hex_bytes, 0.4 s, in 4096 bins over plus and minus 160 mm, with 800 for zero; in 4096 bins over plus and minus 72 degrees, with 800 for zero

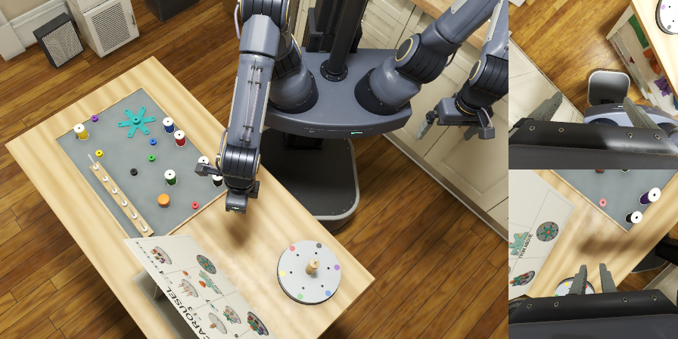R 8 998 411, 1 100 0, 15 0 99, 22. L 513 890 560, 0 100 0, -100 0 -1, 110. Base. Camera 1185, 4 89 45, 100 -5 0

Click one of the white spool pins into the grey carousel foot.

CA87F381A8067FC63BCCD800800800800800800000800800800
